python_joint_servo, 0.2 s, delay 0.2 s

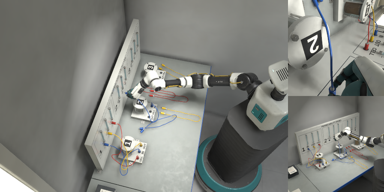R joints 34 46 76 41 -59 -83, 592 -618 189, 46 -69 -55, 67 68 -30, 3, tips 15 34 125, 16 59 126, 7 45 63, -10 43 56, -22 42 51. Torso joints 312. Base. Camera 1001 314 1762, -26 -46 -85, -86 51 -1
arm.servo_j([0.591, 0.805, 1.333, 0.724, -1.024, -1.450])
arm.gripper.move(0.003)
arm.move_thumb(0.015, 0.034, 0.125)
arm.move_index(0.016, 0.059, 0.126)
arm.move_middle(0.007, 0.045, 0.063)
arm.move_ring(-0.010, 0.043, 0.056)
arm.move_little(-0.022, 0.042, 0.051)
torso.move(0.312)
base.move(0.000, 0.000, 0.000)

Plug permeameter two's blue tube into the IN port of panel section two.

arm.servo_j([0.584, 0.810, 1.339, 0.727, -1.024, -1.445])
arm.gripper.move(0.000)
arm.move_thumb(0.016, 0.048, 0.121)
arm.move_index(0.018, 0.044, 0.121)
arm.move_ring(-0.010, 0.044, 0.055)
arm.move_little(-0.021, 0.042, 0.051)
